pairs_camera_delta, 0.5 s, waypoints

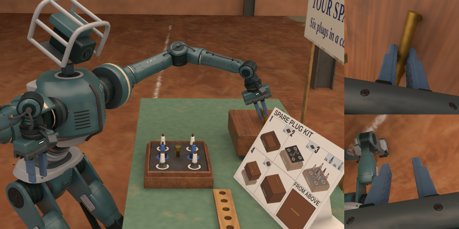R -374 169 1288, -2 93 37, -48 31 -82, 31. L 379 1 1926, 35 87 35, -94 34 11, 14. Base. Camera 841, 1 -93 -36

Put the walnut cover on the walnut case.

R: position x=-1 y=+0 z=+0 rotation rx=+0.0 ry=+0.0 rz=-0.1 | L: position x=-155 y=-74 z=-96 rotation rx=-0.1 ry=+0.5 rz=-0.5 grip=-13 | base forward=+0 left=+0 turn_left=+0.0
